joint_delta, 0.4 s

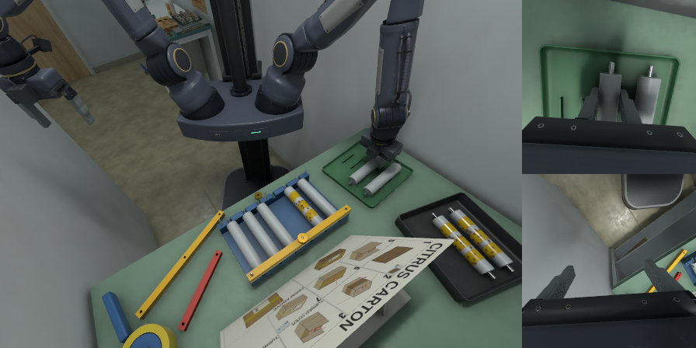R joints 15 -2 -4 101 -20 75 -15, 341 -391 1129, 0 0 -100, 0 100 0, 110. L joints 32 34 -16 118 -52 23 -47, 272 464 826, -13 16 -98, 79 62 0, 31. Torso joints 563. Base. Camera 810 135 1454, -63 -8 -78, -1 100 -9

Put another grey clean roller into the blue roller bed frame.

R500500500500500500500500 L508426533513540562449469 B500500500
